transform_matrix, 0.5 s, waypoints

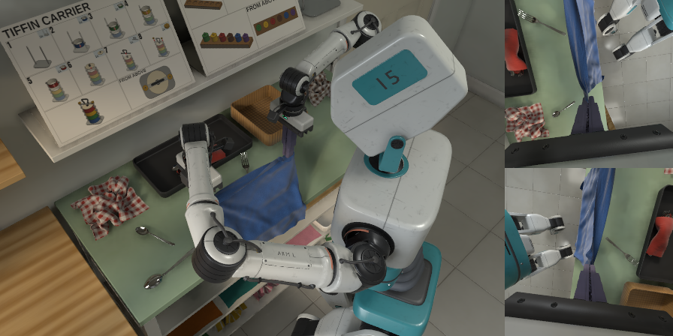R 352 -124 994, 0 0 -100, 92 -40 0, 2. L 479 166 994, 0 0 -100, -92 40 0, 2. Base. Camera 51 764 1942, 29 -61 -74, -90 -43 0
right matrix: 0.398 0.918 -0.003 0.352 0.918 -0.398 -0.003 -0.124 -0.004 -0.002 -1.000 0.994; gripper: 0.002
left matrix: -0.399 -0.917 0.002 0.479 -0.917 0.399 0.003 0.166 -0.004 -0.001 -1.000 0.994; gripper: 0.002
base: 0.000 0.000 0.000

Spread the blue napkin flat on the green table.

right matrix: 0.400 0.915 0.044 0.385 0.916 -0.399 -0.022 -0.139 -0.003 0.049 -0.999 0.966; gripper: 0.000
left matrix: -0.400 -0.915 0.047 0.511 -0.917 0.400 -0.016 0.152 -0.004 -0.050 -0.999 0.966; gripper: 0.003
